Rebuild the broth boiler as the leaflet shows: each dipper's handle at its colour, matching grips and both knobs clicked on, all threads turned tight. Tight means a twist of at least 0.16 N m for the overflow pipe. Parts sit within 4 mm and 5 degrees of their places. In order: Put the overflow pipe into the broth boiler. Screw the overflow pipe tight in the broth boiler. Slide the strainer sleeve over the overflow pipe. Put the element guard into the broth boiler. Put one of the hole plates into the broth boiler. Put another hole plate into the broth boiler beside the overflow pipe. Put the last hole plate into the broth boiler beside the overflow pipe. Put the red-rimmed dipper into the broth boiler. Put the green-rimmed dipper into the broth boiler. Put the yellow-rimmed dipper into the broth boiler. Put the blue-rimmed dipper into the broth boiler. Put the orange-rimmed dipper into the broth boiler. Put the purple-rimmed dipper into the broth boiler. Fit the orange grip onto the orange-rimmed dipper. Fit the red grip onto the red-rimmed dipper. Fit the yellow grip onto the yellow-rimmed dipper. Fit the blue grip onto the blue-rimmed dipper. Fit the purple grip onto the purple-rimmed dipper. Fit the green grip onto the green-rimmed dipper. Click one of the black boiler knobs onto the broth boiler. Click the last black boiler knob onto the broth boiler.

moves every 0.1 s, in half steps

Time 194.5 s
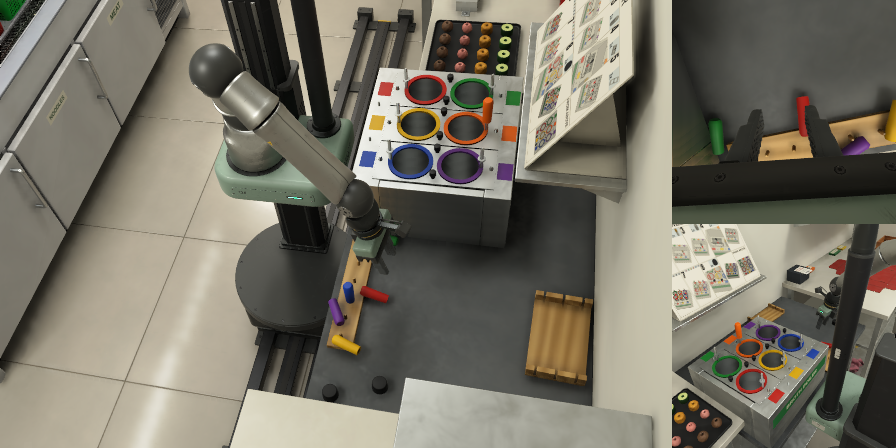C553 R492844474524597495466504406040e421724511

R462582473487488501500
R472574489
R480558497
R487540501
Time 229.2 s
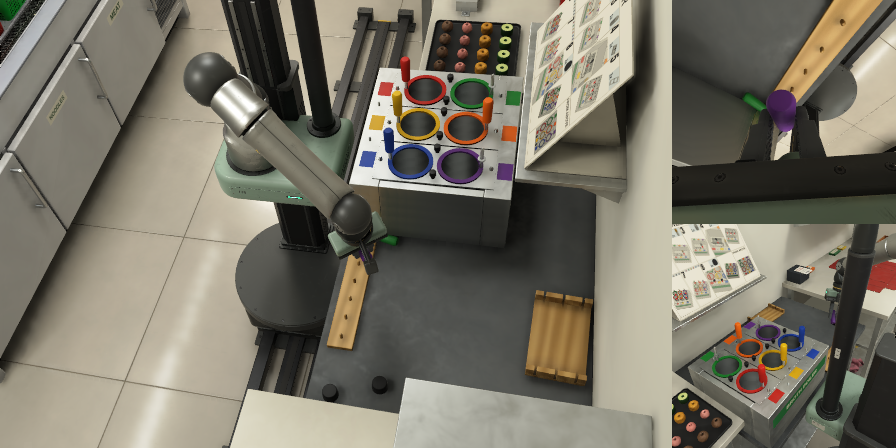C553 R483826477504597526408514462021e419724510

R595464558462496482500
R595462561459496482500
R595460564459496482500
R592460564459496484500
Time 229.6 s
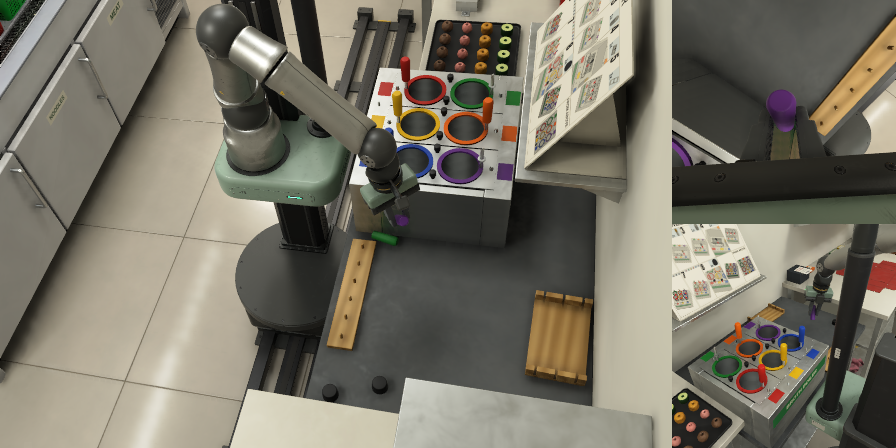C553 R504817490517598496412513455021e426714529

R590460562459498484500
R592458567460496483500
R588458568462496484500
R583458569462498487500
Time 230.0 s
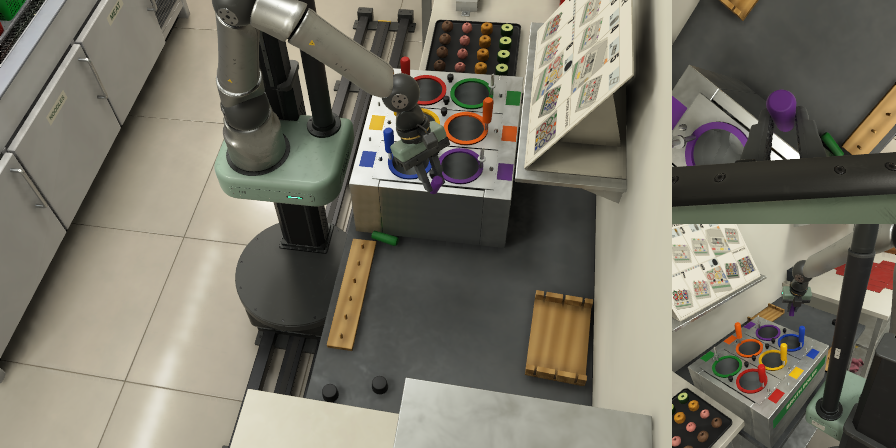C553 R524808504528590467414508449021e433709545

R585456571465498487500
R581456569469498489500
R575462564473498490500
R564468555477498492500
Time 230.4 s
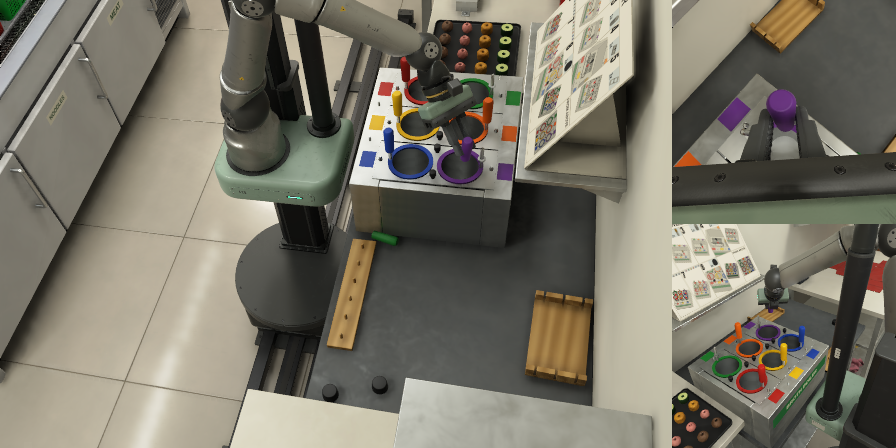C553 R541799519536577448415503447021e441711550

R551478545483500494500
R533498530487500496500
R518514516492500497500e525512492
R506514506
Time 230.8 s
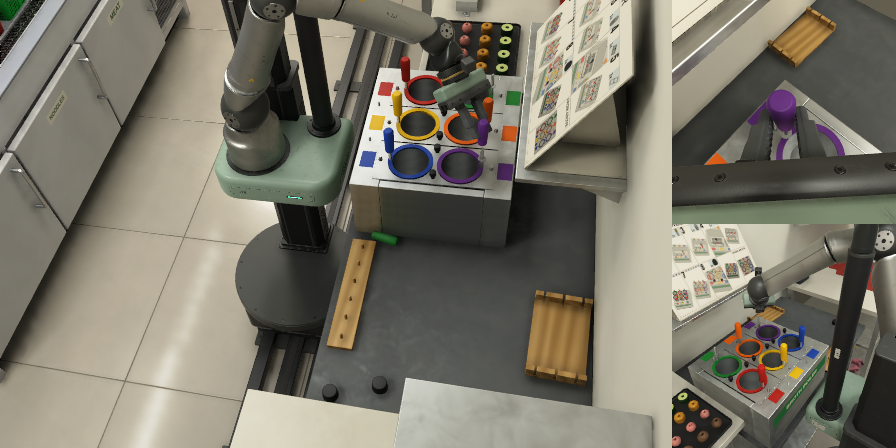C553 R550798526538570440416500446021e449713550

hold
hold
hold
R500512500
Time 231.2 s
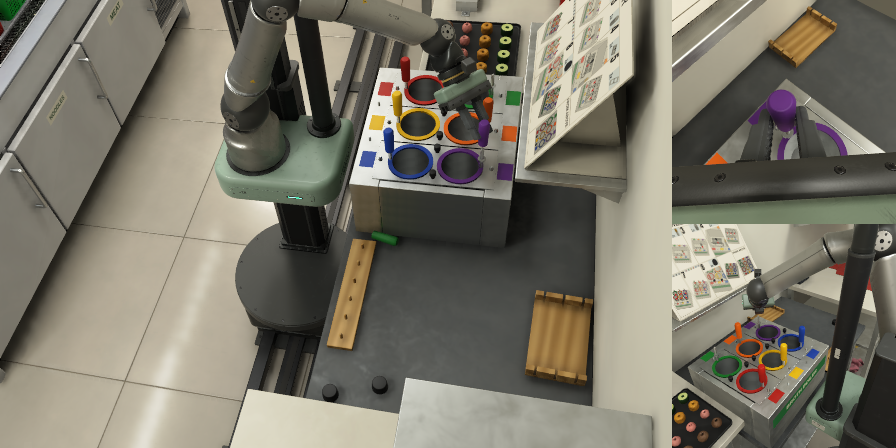C553 R550799527538570440416500446021e449714550

R500524500
R501528499
R500526500
R500530500
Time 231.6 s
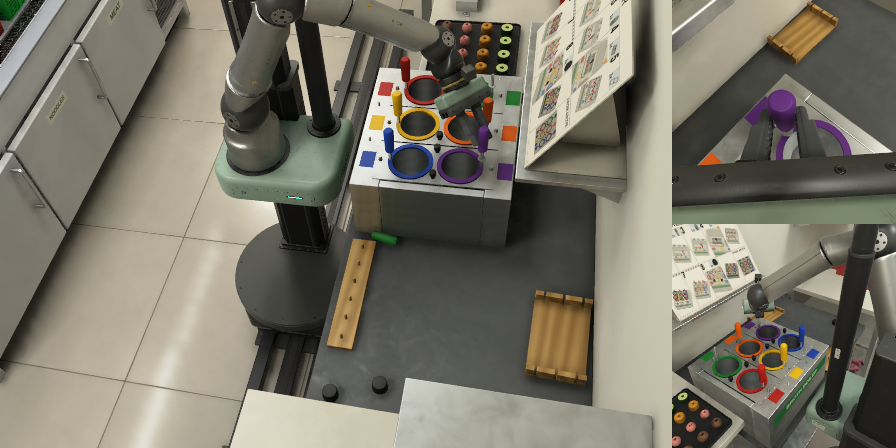C553 R550804526538570440416500446021e452715549

R500532500
R500530500
R500524500
R501518499501500501500
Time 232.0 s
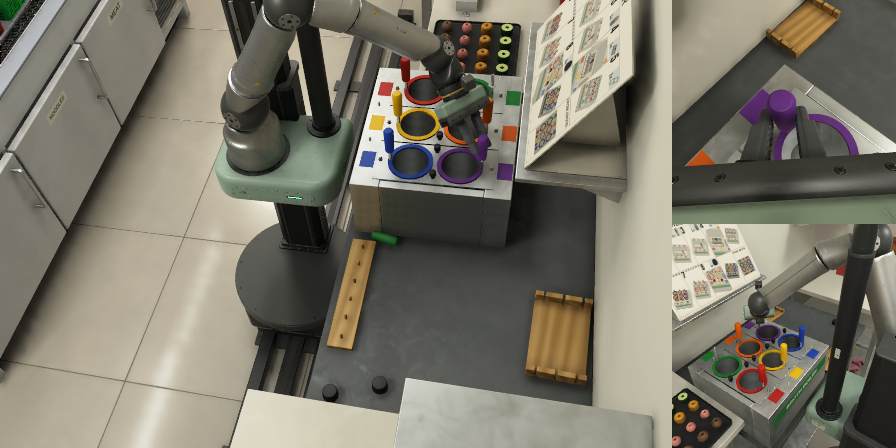C553 R550811526538570440416500446021e455717547

R501516499503500503500
R501520496506500503500
R501522496
R501524496504500504500
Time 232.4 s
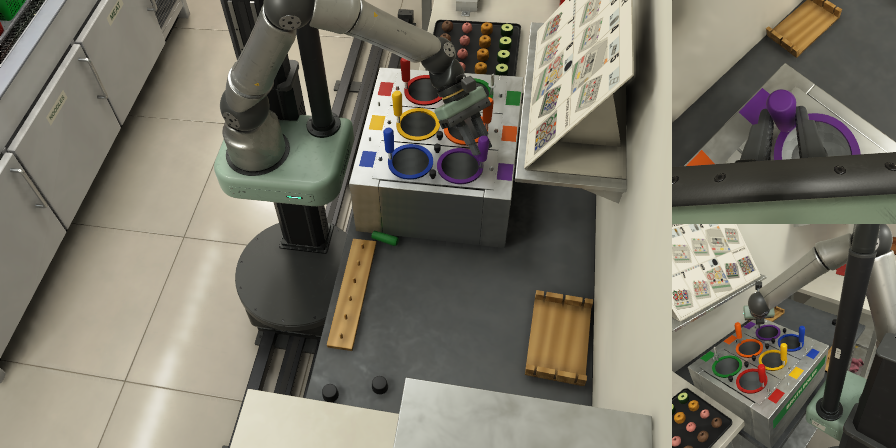C553 R550811526538571440416500446021e455717547

R500522497
R500510497501500501500
R499500501500500500500
R499494501
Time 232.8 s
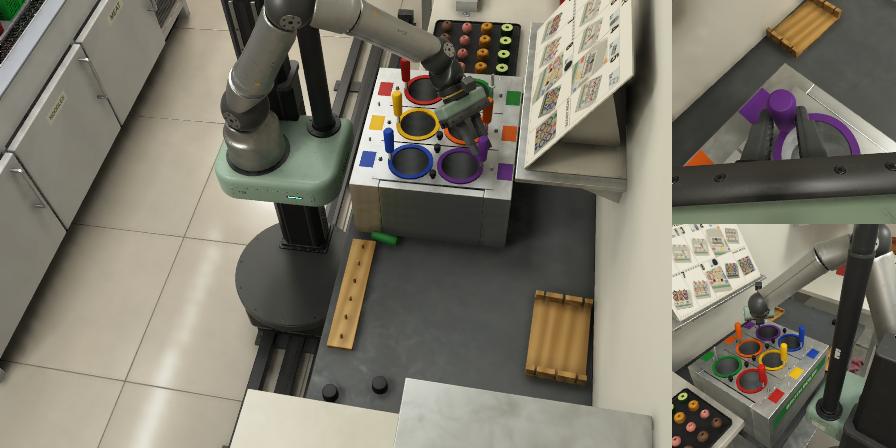C553 R550811526538570440416500446021e455717547

R500492500
hold
R500496500
hold
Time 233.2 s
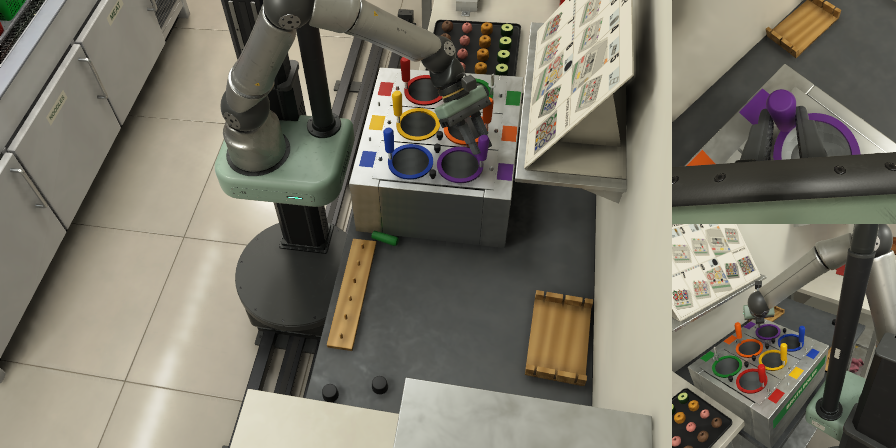C553 R550810526538571440416500446021e455717547

hold
hold
R500506500499500499500
R501510501496500499500
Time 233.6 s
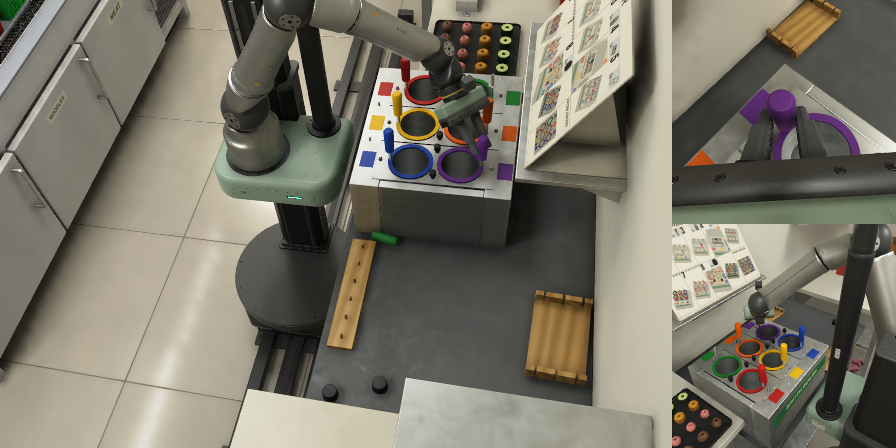C553 R550811526538570440416500446021e455717547

hold
R499502501
hold
hold
R500502500500500500515
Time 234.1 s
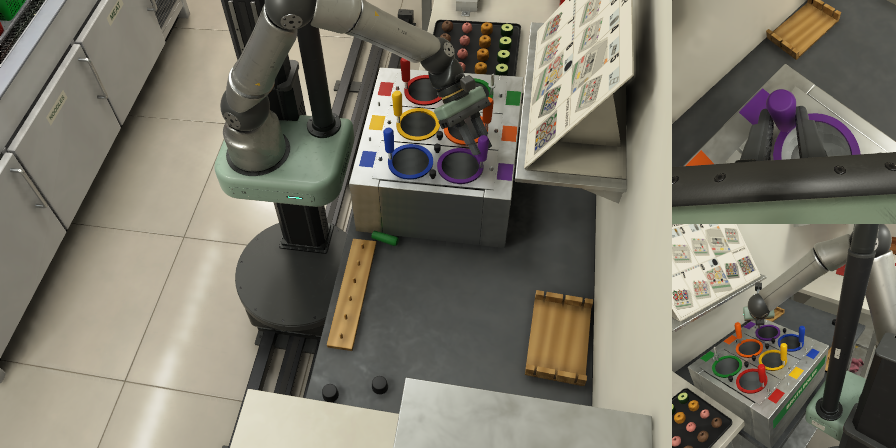C553 R550811527539569439416500446021e456717547

hold
hold
hold
R492496511503498503500
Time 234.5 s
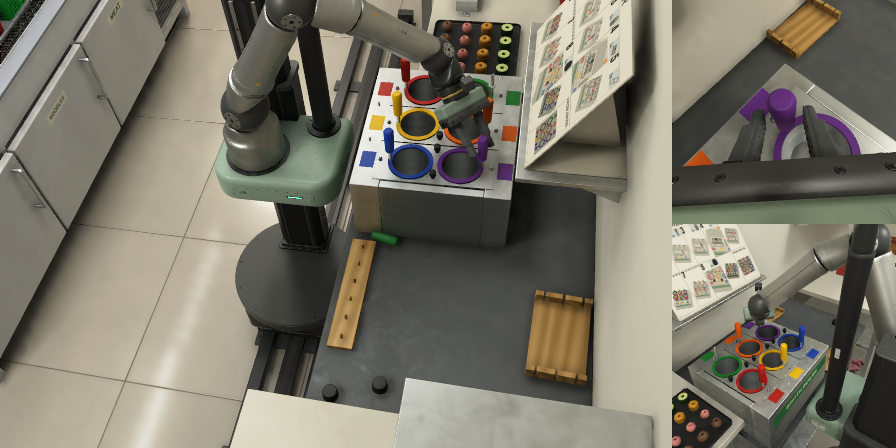C553 R550811527538570439416500446036e456717547

R476490530508498508500
R456486524514498517500
R438488497523496525500
R429494463530496530500
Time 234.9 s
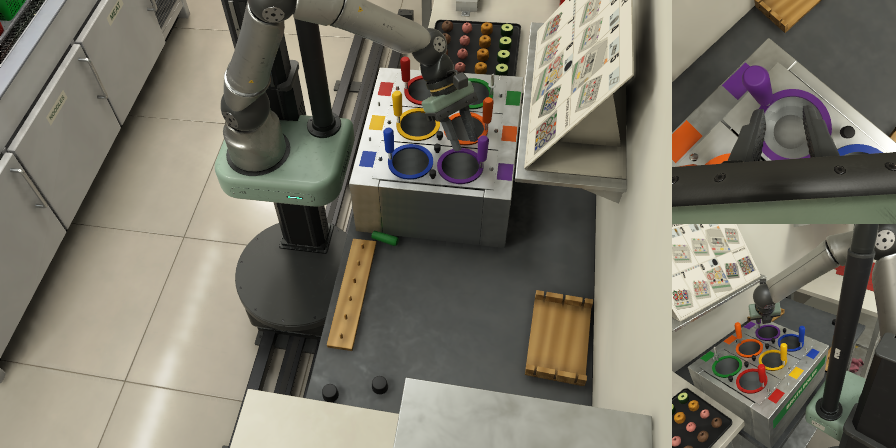C553 R539809529529582450417495444036e448713549

R432502438534494534500
R439512428537492534500
R442522428540492534500
R443530435538492535500e500528415
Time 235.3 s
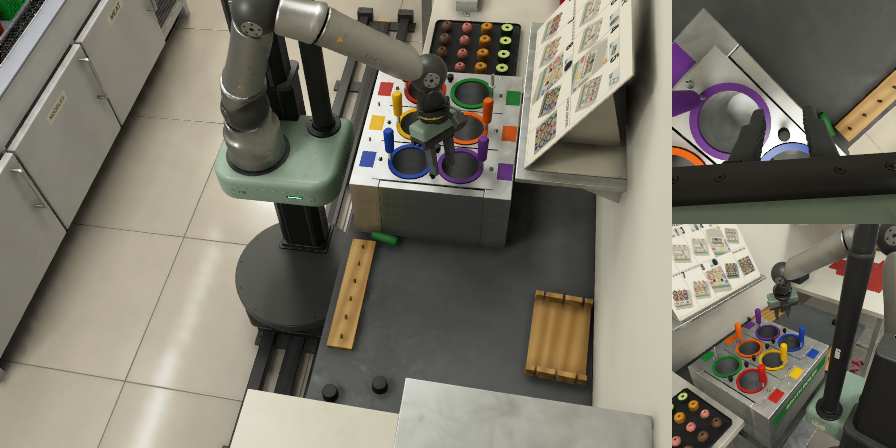C553 R525812514508597477422491438036e440713539

R448538439538492535500e509540404
R451544445540492534500
R453550450540492531500
R456554453540492531500
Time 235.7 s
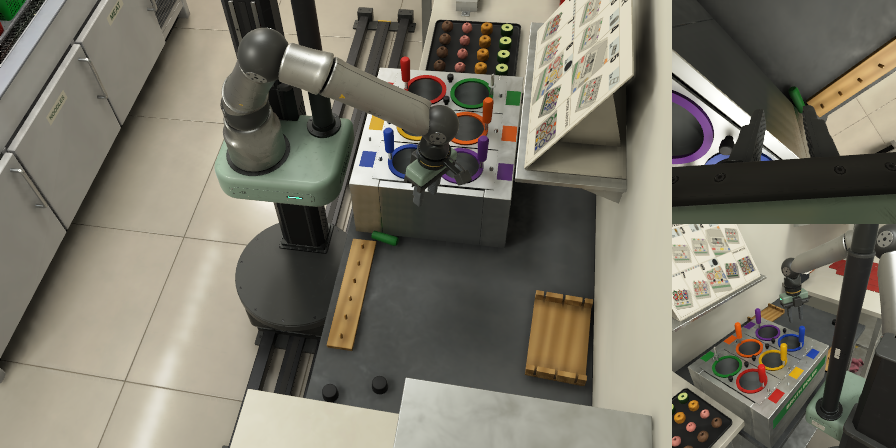C553 R515822502484599506429493430036e443724519

R456558459540492531500
R459566467541492530500
R460572477541492530500
R465580493541492530500
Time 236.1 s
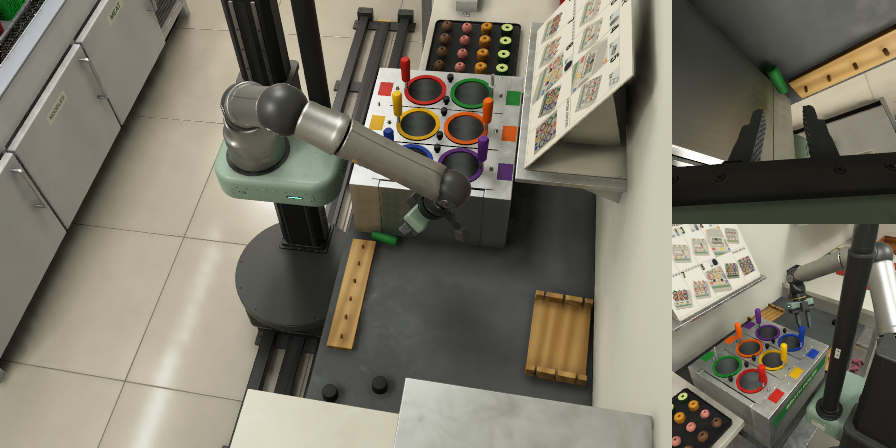C553 R506837496462586534434501425036e450742500

R470586510541494527500
R475584523538494524500e534606452
R479576530534496523500
R487566533528498517500
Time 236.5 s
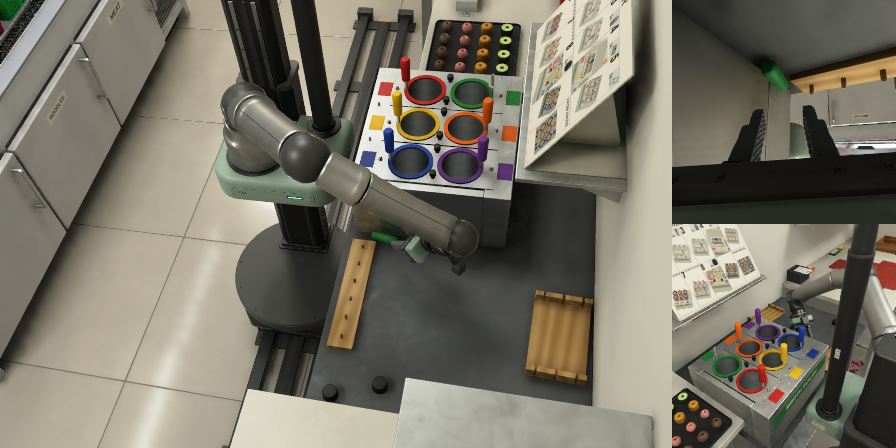C553 R500854501447565554436511424036e458765490

R491558531524498513500
R493546527517498508500
R496532518510498507500
R497518511504498504500
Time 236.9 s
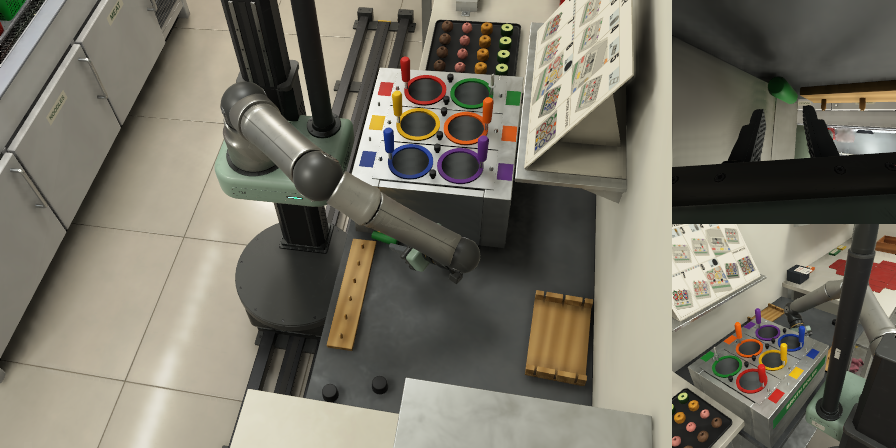C553 R499863507442554560436515425036e462777488

R500508506501500501500
hold
hold
R492512508
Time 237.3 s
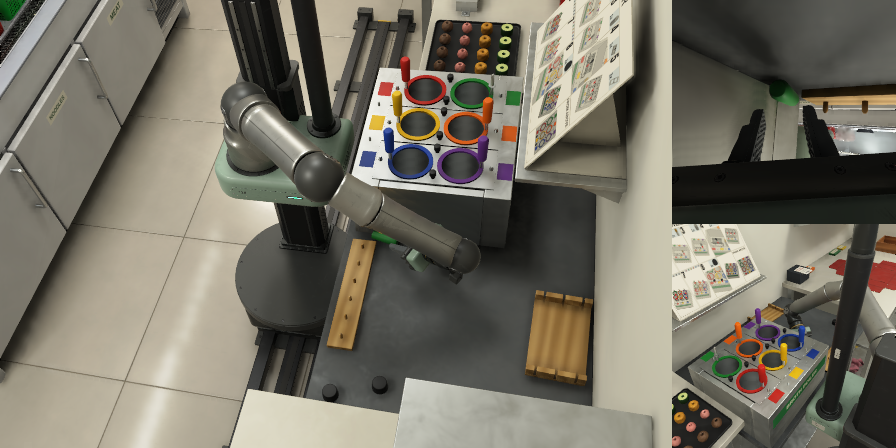C553 R499864507442554561436515425036e463778488

R482526516
R482528516
R486524514
R489516511
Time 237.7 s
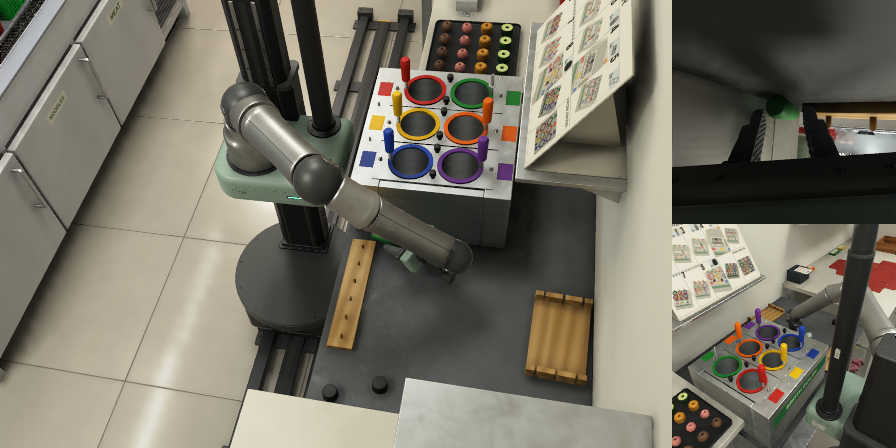C553 R495870511442554561436515425036e462779487

R493510507
hold
R499502499
R496500493
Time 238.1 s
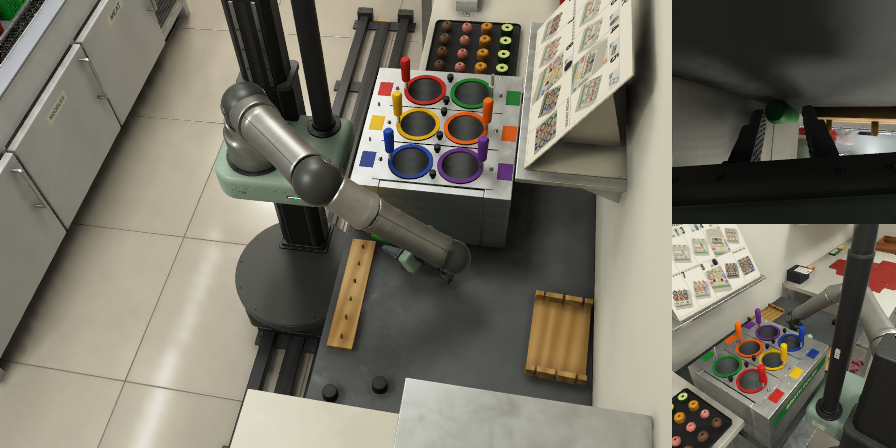C553 R495870511442554561436515425036e461779487

R493500487
R492500486
R492500486
R496500490
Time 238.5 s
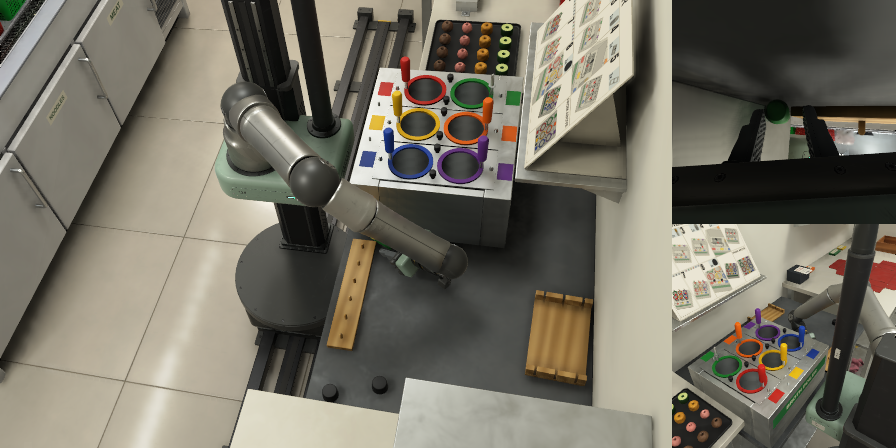C553 R493870508442554561436515425036e460779486

R499500496
hold
hold
R497502508492502500500
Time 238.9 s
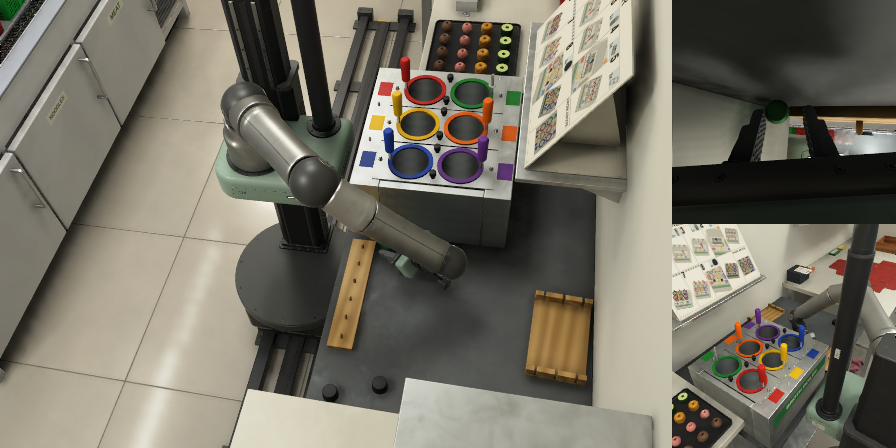C553 R493871508442555560436515425036e460779486

R494504517486506500500
R493502516484506499500
R494502511487504499500e492482500
Re494490500
